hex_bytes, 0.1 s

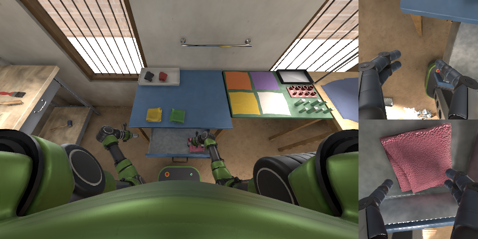R 138 1008 261, 6 100 0, 100 -6 -1, 99, tips 0 -58 146, 12 58 147, -12 58 147. L -363 852 289, -10 96 25, 99 9 6, 65, tips 0 42 145, 12 -40 146, -12 -40 146. Base. Head 0 63. Camera 1705, 0 89 45, 100 0 0

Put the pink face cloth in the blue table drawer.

7FD7F780280080080044F80080F8008008008008008008008008008008008008007C0800800800800800800800800800800800800800800
